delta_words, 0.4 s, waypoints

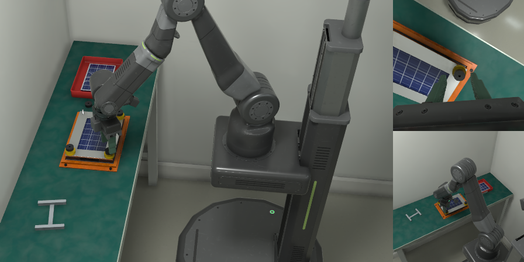R -216 1299 1344, 0 100 0, 49 0 -87, 46. Base. Camera 1376, 3 68 74, 100 -4 0

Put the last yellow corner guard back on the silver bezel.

R left 15 up 6 away 92 ccw 27 B500500500
